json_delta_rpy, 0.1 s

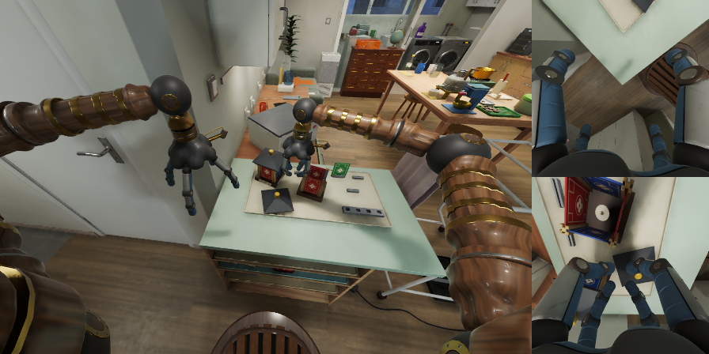R 720 -99 179, 1 1 -100, -65 76 0, 35, tips 0 -27 178, 28 0 179, 0 28 179, -27 0 179. L 515 232 296, 0 0 -100, 0 -100 0, 195, tips 0 110 179, 110 0 179, 0 -110 179, -110 0 179. Base. Camera 119 5 729, 71 3 -71, 5 -100 0

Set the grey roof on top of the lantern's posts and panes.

{"right": {"position": {"x": -11.7, "y": 16.2, "z": -8.6}, "rotation": {"roll": -0.1, "pitch": -0.1, "yaw": 3.2}}}
